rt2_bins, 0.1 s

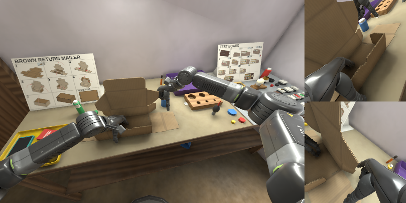R 555 -185 81, -23 20 -95, 90 41 -13, 71, tips 15 -12 123, 15 106 124, 6 43 75, -10 40 66, -21 39 60. L 463 50 18, -3 -7 -100, -88 48 0, 96, tips 16 8 122, 21 -104 125, 4 -107 125, -13 -107 122, -28 -105 102. Base. Camera 110 -20 540, 71 -18 -69, -23 -97 2

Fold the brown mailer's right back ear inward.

0 125 131 121 128 128 128 65 128 128 128 128 128 128 128 128 128 128 128 128 128 128 128 128 128 128 128 128 128 0 128 128 128 128 128 128 128 128 128 128 128 128 128 128 128 128 128 128
